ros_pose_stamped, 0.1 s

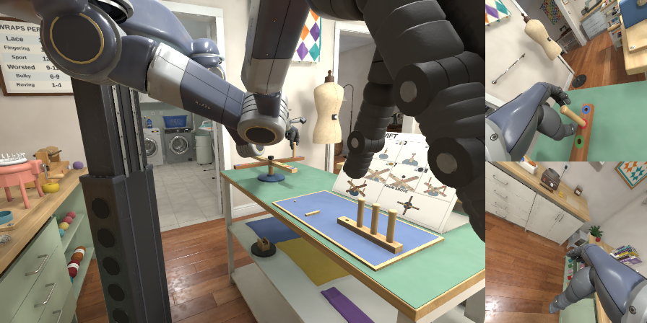R 468 -394 333, 2 1 -100, 41 -91 0, 96, tips 15 -12 123, 21 106 124, 4 106 125, -13 107 122, -28 104 102. L 334 773 172, 7 24 -97, -25 -94 -25, 40, tips 15 -19 125, 24 -74 125, 7 -75 125, -10 -42 65, -21 -39 59. Base. Camera 409 -523 375, -27 94 -22, 96 27 -4
right_pose: {position: {x: 0.4677, y: -0.3940, z: 0.3326}, orientation: {x: -0.978, y: -0.209, z: -0.009, w: 0.003}}
right_gripper: {position: 0.0960}
right_thumb: {thumb_x: 0.0149, thumb_y: -0.0120, thumb_z: 0.1231}
right_index: {index_x: 0.0211, index_y: 0.1056, index_z: 0.1242}
right_middle: {middle_x: 0.0039, middle_y: 0.1063, middle_z: 0.1253}
right_ring: {ring_x: -0.0125, ring_y: 0.1067, ring_z: 0.1216}
right_little: {little_x: -0.0281, little_y: 0.1044, little_z: 0.1022}
left_pose: {position: {x: 0.3336, y: 0.7729, z: 0.1721}, orientation: {x: -0.984, y: 0.129, z: -0.019, w: 0.125}}
left_gripper: {position: 0.0399}
left_thumb: {thumb_x: 0.0146, thumb_y: -0.0194, thumb_z: 0.1246}
left_index: {index_x: 0.0241, index_y: -0.0739, index_z: 0.1251}
left_middle: {middle_x: 0.0065, middle_y: -0.0746, middle_z: 0.1253}
left_ring: {ring_x: -0.0098, ring_y: -0.0416, ring_z: 0.0646}
left_little: {little_x: -0.0214, little_y: -0.0392, little_z: 0.0591}
base: {forward: 0.0000, left: 0.0000, turn_left: 0.000}

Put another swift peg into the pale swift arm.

right_pose: {position: {x: 0.4677, y: -0.3941, z: 0.3325}, orientation: {x: -0.978, y: -0.209, z: -0.009, w: 0.004}}
left_pose: {position: {x: 0.3341, y: 0.7719, z: 0.1868}, orientation: {x: -0.984, y: 0.129, z: -0.019, w: 0.125}}
left_gripper: {position: 0.0393}
left_thumb: {thumb_x: 0.0147, thumb_y: -0.0195, thumb_z: 0.1247}
left_index: {index_x: 0.0240, index_y: -0.0738, index_z: 0.1251}
left_middle: {middle_x: 0.0066, middle_y: -0.0747, middle_z: 0.1252}
left_ring: {ring_x: -0.0098, ring_y: -0.0410, ring_z: 0.0655}
left_little: {little_x: -0.0211, little_y: -0.0393, little_z: 0.0592}
base: {forward: 0.0000, left: 0.0001, turn_left: 0.000}
